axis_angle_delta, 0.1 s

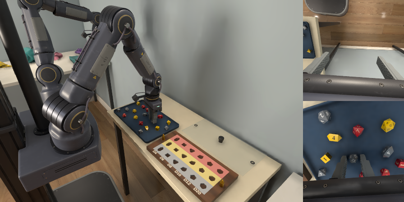R 447 -124 807, 0 0 -100, 9 100 0, 30. L 371 330 1038, 0 0 -100, 0 100 0, 110. Base. Camera 32 -793 1363, 46 74 -49, 84 -53 -2

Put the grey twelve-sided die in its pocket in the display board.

right position: 0.0 0.0 -0.2; rotation: -0.24 -0.97 -0.02 0.4
left position: 0.0 0.0 0.0
base: 0.0 0.0 0.0
